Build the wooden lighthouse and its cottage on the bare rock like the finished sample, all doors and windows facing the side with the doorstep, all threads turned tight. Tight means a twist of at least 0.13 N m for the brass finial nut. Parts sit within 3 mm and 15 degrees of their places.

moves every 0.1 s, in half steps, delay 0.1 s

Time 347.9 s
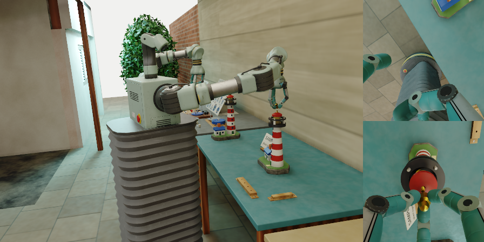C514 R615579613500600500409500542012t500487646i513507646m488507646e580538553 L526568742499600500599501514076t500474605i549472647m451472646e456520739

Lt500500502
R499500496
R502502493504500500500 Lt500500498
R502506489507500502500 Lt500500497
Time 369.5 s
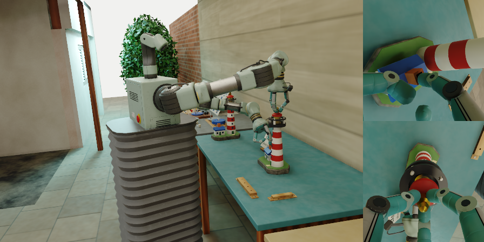C514 R616584611500600500407500536012t500487647i512506647m488509647e580535552 L613634635526566429522425438009t500500646i516490608m484491609e529581683

R499498503500634500500
R498498501500632500500i488498494
R499498503500632500500 Lt500491496
R499498503500632500500
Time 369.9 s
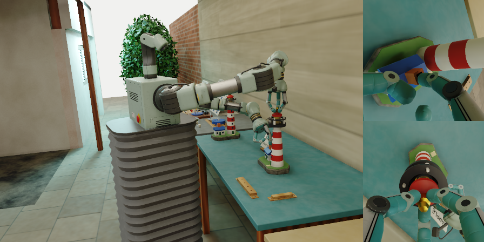C514 R615584611500600500470500595012t500487647i512507647m488508647e580538552 L613634636526566429522425438009t500500647i516490608m484491609e529581683

R501498502500632500500
R501498502500632500500
R500498500500632500500
R500498500500632500500e505530513
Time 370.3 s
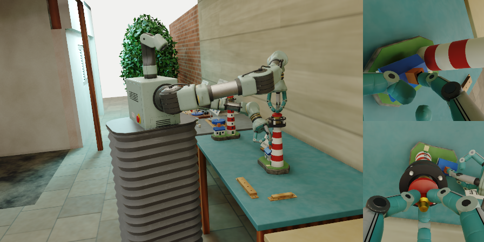C514 R615584612500600500547500588012t500487647i512507647m488508647e581542552 L613634636526566429522425438009t500500647i516490608m484491609e529581683

R500498500500606500500
R500498500500562500500
R500498500500524500500
Lt500491494
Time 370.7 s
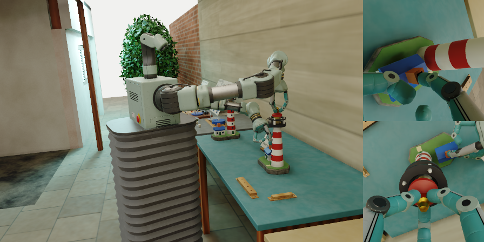C514 R615584612500600500576500564012t500487647i512507646m488508647e581545553 L613634636526566429522425438009t500500647i516490608m484491609e529581683

hold
Ri488497495m511492494
Rt500504498i494499498m505496497
Rt500499500i500501500m499500500
Rt500498500i501501500m499501500
Rt500497500i502501500m498501500
Rt500497500i503502500m497502500
Rt500496500i504503500m496502500 Lt500491495
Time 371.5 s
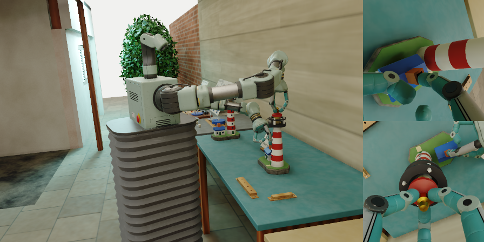C514 R616584612500600500576500565018t500483647i515508647m486510647e581545553 L613634635526566429522425438009t500500646i516490608m484491609e529581683

Rm497501500
Ri501501500m498500500
hold
hold
R498498501500470500500
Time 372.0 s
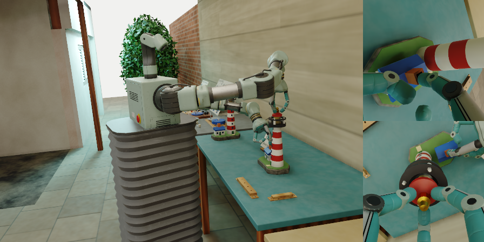C514 R616584612500600500576500565024t500480647i517510647m483511647e581545553 L613634635526566429522425438009t500500646i516490608m484491609e529581683

R498498501500424500500m500499500
R500498500500384500500
R500498500500364500500 Lt500491496
R498498501500360500500
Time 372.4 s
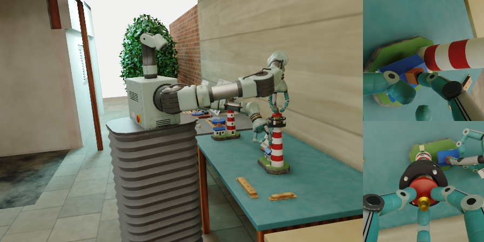C514 R616584611500600500529500596024t500480647i517510647m483510647e581542552 L613634636526566429522425438009t500500647i516490608m484491609e529581683

R498498501500358500500
R498498501500358500500
R498498501500358500500
R498498501502358499500 Lt500491495
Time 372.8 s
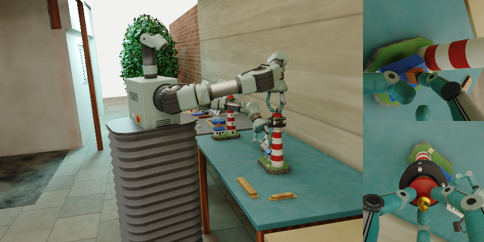C514 R616584612500600500456500590024t500480647i517510647m483510647e580537552 L613634636526566429522425438009t500500647i516490608m484491609e529581683

R498498501502356499500
R500498500502356499500
R498498501499358498500 Lt500491494
R498498501499358498500
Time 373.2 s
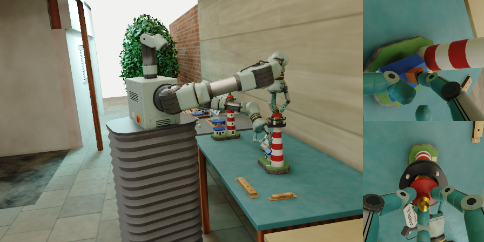C514 R616584612500600500403500525024t500480647i517510647m483510647e579534552 L613634636526566429522425438009t500500647i516490608m484491609e529581683

R498500501500358500500
R498498501500358500500
R498498501500358500500
R498498501502358499500
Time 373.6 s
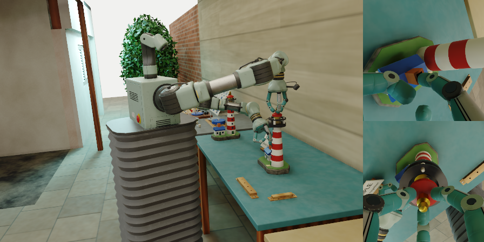C514 R616584611500600500424500435024t500480647i517510647m483510647e578530552 L613634635526566429522425438009t500500646i516490608m484491609e529581683

R498498501502356499500 Lt500492495
R498498501500356500500e498496507
R498498501499358498500
R498498501500358500500
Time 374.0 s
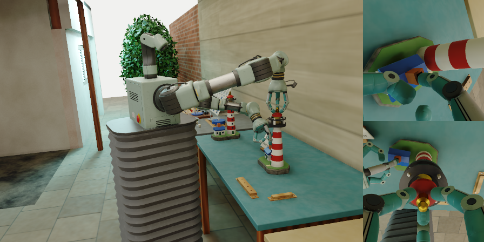C514 R616584611500600500490500400024t500480647i517510647m483510647e578529552 L613634635526566429522425438009t500500646i516490608m484491609e529581683

R498498501500358500500
R498498501500358500500
R499498503502358499500
R498498501502358499500 Lt500491496
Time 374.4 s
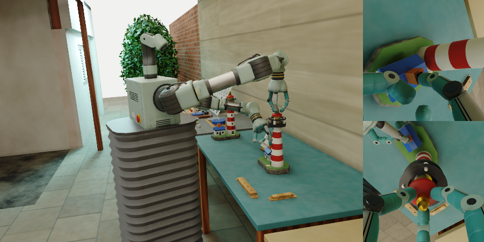C514 R616584612500600500576500435024t500480647i517510647m483510647e577526552 L613634636526566429522425438009t500500646i516490608m484491609e529581683

R498498501502358499500
R498498501500386500500
R498498501500432500500
hold
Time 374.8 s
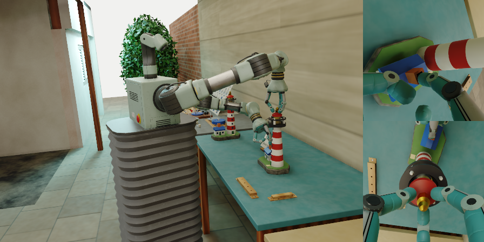C514 R616584612500600500600500500024t500480647i517510647m483510647e577525552 L613634636526566429522425438009t500500647i516490608m484491609e529581683

hold
hold
Rt500502500i498499500m502499500 Lt500491495
Rt500506500i495497500m505497500
Rm505497500
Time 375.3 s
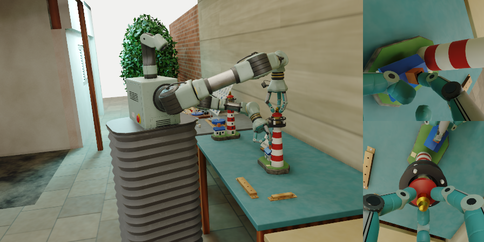C514 R616584612500600500600500502020t500482647i516509647m484509647e577525552 L613634636526566429522425438009t500500647i516490608m484491609e529581683

Rt500506500i495497500m506497500
Rt500501499i494497499m503498499
Rt500503498i496498498m504498498
R500500500t500507496i492496495m508495495
Rt500510496i490494494m511494494 Lt500491494
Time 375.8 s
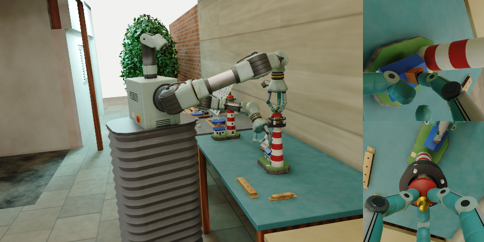C514 R616584612500600500600500502013t500485647i512507647m487507647e577525552 L613634636526566429522425438009t500500647i516490608m484491609e529581683

Rt500508497i492496495m509495495
R498498501500528500500t500507497i492496496
R498498501500572500500
R498498501500608500500
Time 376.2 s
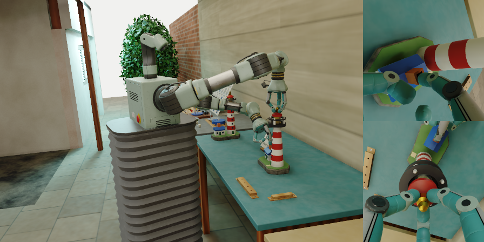C514 R616584612500600500600500494012t500486647i513506647m488507647e577525552 L613634635526566429522425438009t500500646i516490608m484491609e529581683

R498498501498626501500 Lt500491495
R498498501498630501500t500508497i490496495m509493495
R498498501498632501500t500509496i489496494m510493494
R498498501500632500500i488495494m511492494
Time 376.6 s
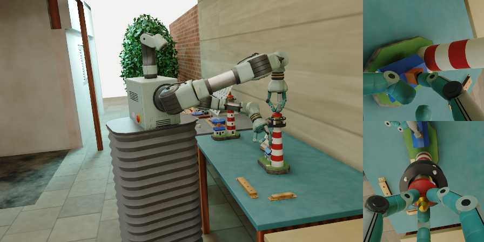C514 R616584612500600500569500428012t500486647i513506647m488508647e577526552 L613634635526566429522425438009t500500646i516490608m484491609e529581683

R500498500500634500500e505520502
R498498501500634500500m511492493
R498498501500634500500i488496494 Lt500491496
R498498501498632501500
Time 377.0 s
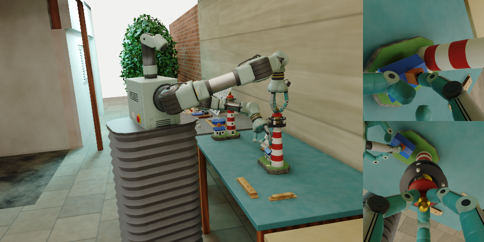C514 R616584612500600500486500401012t500486647i512506646m488507647e578529552 L613634636526566429522425438009t500500646i516490608m484491609e529581683

R498498501498632501500
R498498501500632500500
R498498501500632500500
R498498501500632500500 Lt500491495
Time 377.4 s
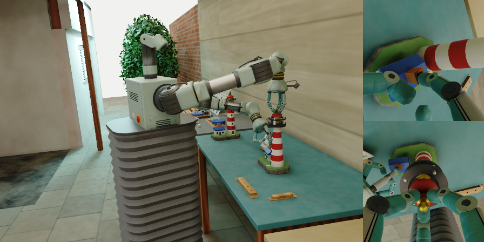C514 R616584612500600500426500433012t500486647i512507647m488507647e579531551 L613634636526566429522425438009t500500647i516490608m484491609e529581683

R498498501498632501500
R498498501498632501500
R498498501500632500500
R498498501500632500500m511491494e507526506
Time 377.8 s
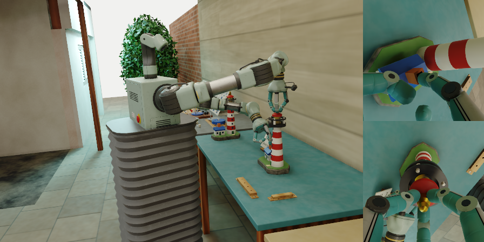C514 R616584611500600500401500516012t500486647i512507647m488507647e579533552 L613634636526566429522425438009t500500647i516490608m484491609e529581683

R498498501500634500500
R498500501501634502500
R498500501500632500500 Lt500491494
R498500501500632500500
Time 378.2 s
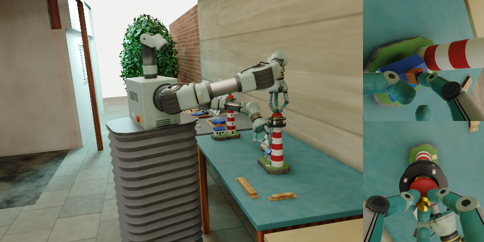C514 R616584611500600500443500582012t500486647i512507646m488507647e580538551 L613634636526566429522425438009t500500647i516490608m484491609e529581683

R501498502498632501500
R501498502501632502500
R500498500500632500500
R500500500500632500500
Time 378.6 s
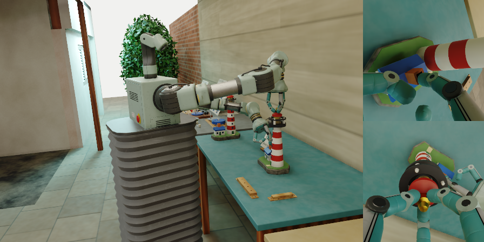C514 R616584612500600500510500600012t500486647i512506647m488507647e581541552 L613634635526566429522425438009t500500646i516490608m484491609e529581683

R500500500500632500500
R500500500500606500500 Lt500491495
R500500500500562500500
hold
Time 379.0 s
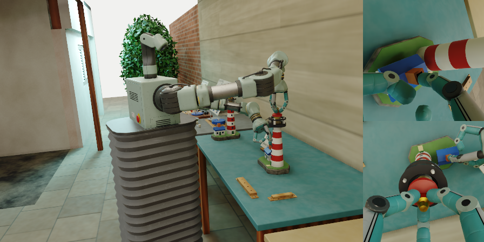C514 R616584612500600500575500566012t500486647i512506647m488507647e581544553 L613634636526566429522425438009t500500646i516490608m484491609e529581683

Ri487497494m511491493
R500498500500500500500
hold
Ri488497495m510491494 L492518501
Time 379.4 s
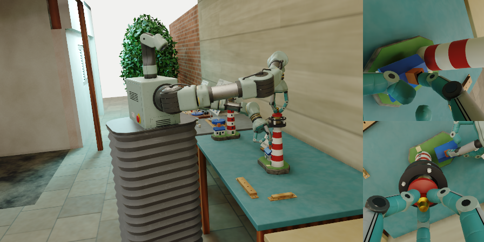C514 R616584612500600500576500564012t500486647i512507647m488507647e581544553 L613634635526566429522425438009t500500647i516490608m484491609e529581683

Rt500504498i494498497m505496497
Rt500499500i501500500m500501500
Rt500498500i501501500m499501500
Rt500497500i502502500m498501500
Rt500497500i503502500m497502500
Rt500496500i504503500m496502500
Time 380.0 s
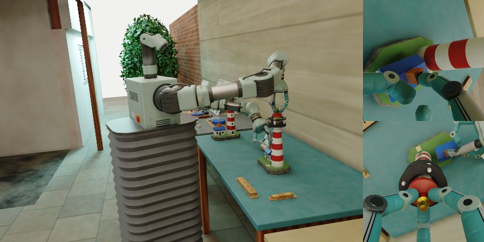C514 R616584612500600500576500565018t500482647i515508647m486508647e581544553 L613634636526566429522425438009t500500647i516490608m484491609e529581683

Ri503502500
Rt500499500i501501500
hold
hold
R498500501500470500500
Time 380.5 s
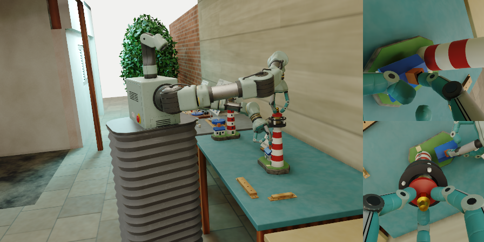C514 R616584612500600500576500565024t500480647i517510647m483510647e581544553 L613634636526566429522425438009t500500647i516490608m484491609e529581683

R498500501500424500500
R498498501500384500500
R498498501500364500500
R500498500500358500500
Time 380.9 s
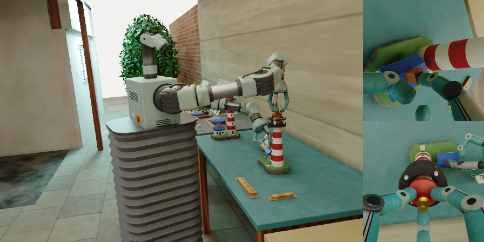C514 R616584612500600500529500596024t500480647i517510647m482510647e581541552 L613634636526566429522425438009t500500647i516490608m484491609e529581683

R500498500500358500500e498486505 Lt500490495
R498498501500358500500
R498498501500358500500
R498498501502358499500
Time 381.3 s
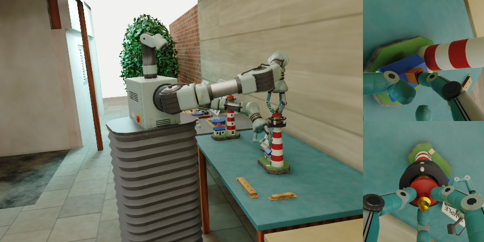C514 R616584612499600500438500578024t500480647i517510647m482510647e580538552 L613634636526566429522425438009t500500647i516490608m484491609e529581683

R498498501502358499500
R498498501502358499500
R498498501499358498500
R498498501499358498500
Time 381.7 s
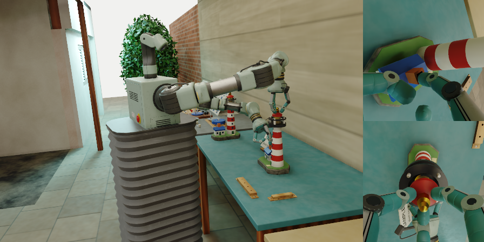C514 R616584612500600500400500504024t500480647i517510647m482510647e579534552 L613634636526566429522425438009t500500647i516490608m484491609e529581683

R498498501500356500500
R498498501500356500500
R500498500502358499500
R498498501502358499500
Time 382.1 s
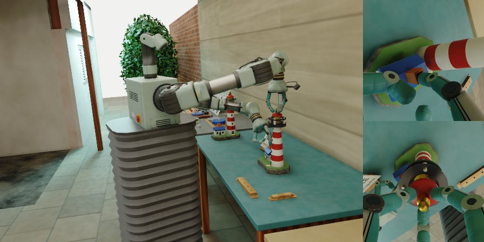C514 R616584612500600500425500434024t500480647i517510647m482510647e579531552 L613634636526566429522425438009t500500647i516490608m484491609e529581683

R498498501502358499500
R498500501500358500500
R500500500499358498500
R498498501500358500500
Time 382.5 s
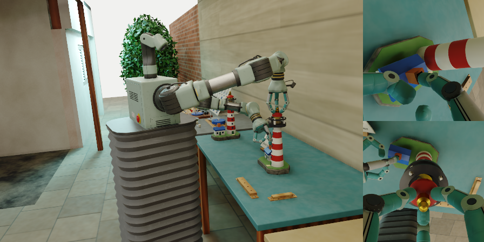C514 R616584611500600500511500401024t500480647i517510647m482510647e578528552 L613634636526566429522425438009t500500647i516490608m484491609e529581683

R498498501500356500500
R498498501500356500500
R500498500502358499500
R500498500502358499500
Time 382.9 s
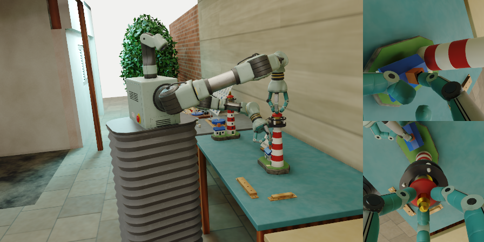C514 R616584612500600500576500435024t500480647i517510647m482510647e577526552 L613634636526566429522425438009t500500647i516490608m484491609e529581683

R497498499500358500500
R498498501500386500500
R498498501500434500500
R498498501500474500500
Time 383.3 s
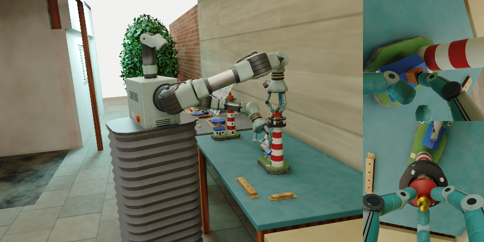C514 R616584612500600500600500501024t500480647i517510647m482510647e577525553 L613634636526566429522425438009t500500647i516490608m484491609e529581683

hold
hold
Rt500502500i499499500m502499500
R500500500t500506500i495497500m506497500
hold
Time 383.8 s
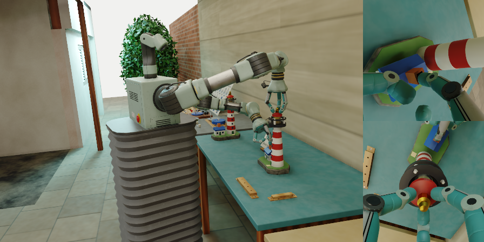C514 R616584611500600500600500502020t500482647i516509647m484509647e577524553 L613634636526566429522425438009t500500647i516490608m484491609e529581683

Rt500506499i495497499m506497499
Rt500501499i495497499m506496499
Rt500505498i494497498m506496497
Rt500510495i488493493m512493492 Lt500491494
Rt500516492i482490489m518490488
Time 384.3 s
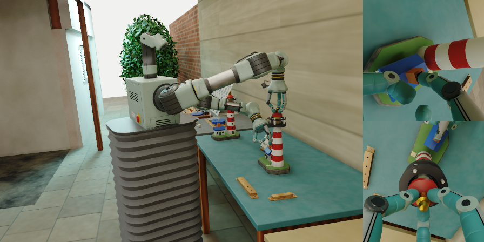C514 R616584611500600500600500502013t500485647i513507647m488507647e577525553 L613634636526566429522425438009t500500647i516490608m484491609e529581683

Ri482490488m518490488
Ri483491489
Lt500490495
R500496500500528500500
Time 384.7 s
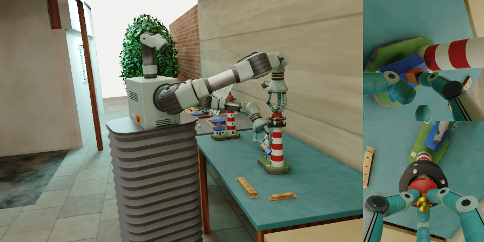C514 R616585611500600500600500502011t500486647i512506646m488507647e577525553 L613634636526566429522425438009t500500647i516490608m484491609e529581683

R500496500500572500500e504514505
R500498500500608500500
R498498501500626500500
R498498501500632500500
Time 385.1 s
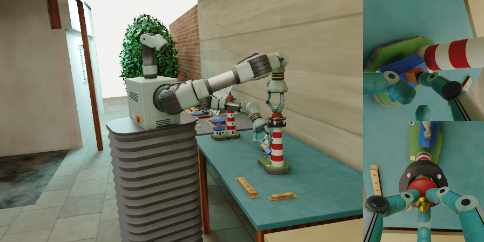C514 R616585611500600500587500451011t500486646i513505646m489508646e577527552 L613634636526566429522425438009t500500647i516490608m484491609e529581683

R498498501500632500500i482494490m516488489
R500498500500632500500
R498498501500632500500
R498498501500634500500
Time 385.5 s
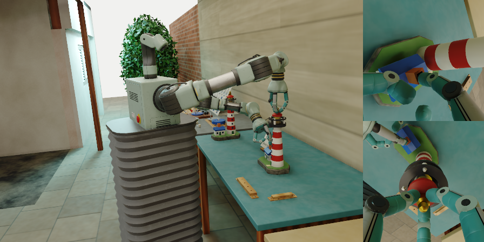C514 R616585611500600500516500401011t500486646i513505646m489507647e578528552 L613634636526566429522425438009t500500647i516490608m484491609e529581683

R498498501500634500500
R500498500500632500500
R500498500498632501500i481494490m516487489 Lt500489494
R500498500498632501500
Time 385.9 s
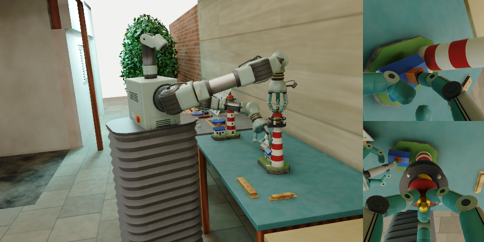C514 R616585611500600500449500414011t500486646i512505646m489507647e578530552 L613634636526566429522425438009t500500647i516490608m484491609e529581683

R498498501500632500500
R498498501500632500500e506522504
R498498501500632500500
R498498501500634500500
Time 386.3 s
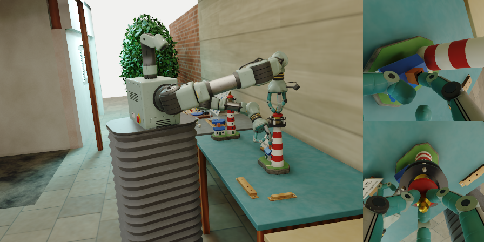C514 R616585611500600500401500487011t500486646i512506646m488507647e579533552 L613634636526566429522425438009t500500647i516490608m484491609e529581683

R498498501500634500500
R498498501500632500500 L492518501
R500498500501632502500 Lt500490494
R500498500501632502500
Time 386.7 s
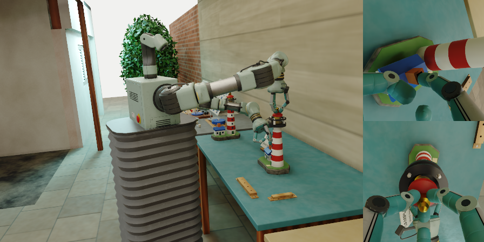C514 R616585611500600500416500554011t500486646i512506646m488508647e580536551 L613634636526566429522425438009t500500647i516490608m484491609e529581683

R500498500499634503500i481494489m516486489
R498498501498632501500
R498498501498632501500
R500498500500632500500
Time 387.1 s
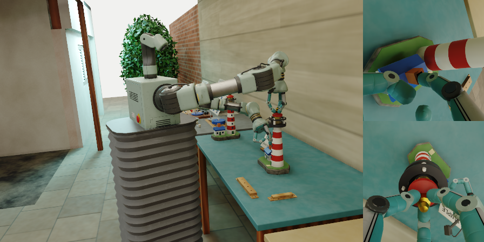C514 R616585611500600500490500599011t500487646i512506646m488507647e580539552 L613634636526566429522425438009t500500647i516490608m484491609e529581683

R500498500500632500500e507528512
R500498500498634501500
R500498500498632501500
R500498500500606500500
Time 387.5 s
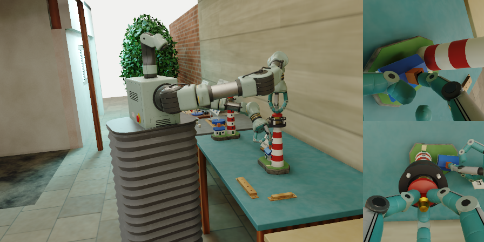C514 R616585611500600500556500583011t500486646i512506646m488507647e581543553 L613634636526566429522425438009t500500647i516490608m484491609e529580683

R500498500500562500500
hold
Lt500490494
Rm515485489
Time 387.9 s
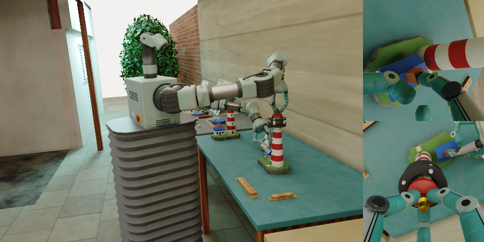C514 R616585612500600500577500564011t500486646i512506646m488507647e581544553 L613634636526566429522425438009t500500647i516490608m484491609e529580683

hold
Rt500513493i482493489m516487489
Rt500506497i491497496m507493496
Rt500499500i500501500m500501500 Lt500491495
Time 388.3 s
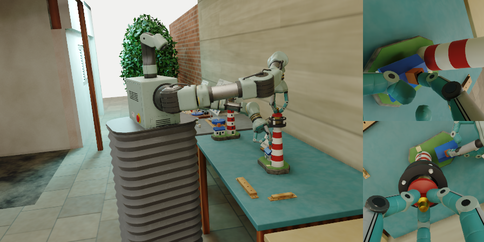C514 R616585612500600500577500564012t500486647i513506647m488507647e581544553 L613634636526566429522425438009t500500647i516490608m484491609e529580683

Rt500499500i501501500m499501500
Rt500498500i502502500m497502500
Rt500497500i502502500m497502500
Rt500496500i503503500m496502500
hold
